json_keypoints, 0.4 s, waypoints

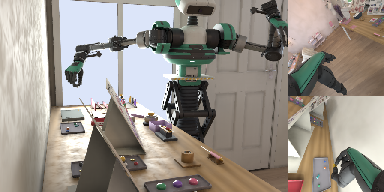R 188 -689 216, 0 -1 -100, 89 -47 0, 2, tips 18 34 107, 19 56 108, 7 45 65, -10 42 58, -22 41 52. L 434 275 439, 0 0 -100, -100 0 0, 96, tips 15 12 123, 21 -106 124, 4 -106 125, -13 -107 122, -28 -104 102. Base. Camera 1620 -643 391, -97 21 -15, 21 98 1
{"right": {"points": [188.5, -687.6, 336.0, 178.4, -683.5, 216.0, 197.8, -693.7, 216.0], "thumb": [17.7, 33.6, 106.9], "index": [18.7, 56.0, 108.4], "middle": [6.6, 44.8, 64.9], "ring": [-10.3, 41.7, 57.6], "little": [-21.6, 41.1, 52.1]}, "left": {"points": [434.0, 274.7, 559.2, 376.0, 274.9, 439.2, 492.0, 274.8, 439.2], "thumb": [15.0, 12.0, 123.1], "index": [21.1, -105.7, 124.2], "middle": [4.0, -106.2, 125.3], "ring": [-12.6, -106.9, 121.5], "little": [-28.2, -104.4, 102.2]}, "base": [0.0, 0.0, 0.000]}

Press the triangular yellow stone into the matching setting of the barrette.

{"right": {"points": [238.9, -625.2, 404.3, 228.8, -625.4, 284.3, 248.8, -625.2, 284.3], "thumb": [17.7, 38.4, 104.3], "index": [19.5, 51.6, 106.1], "middle": [6.6, 44.6, 65.1], "ring": [-10.0, 41.4, 57.8], "little": [-21.2, 40.7, 52.1]}, "left": {"points": [434.2, 274.6, 558.9, 376.0, 274.8, 438.9, 492.0, 274.7, 438.8]}, "base": [0.0, -0.1, 0.000]}
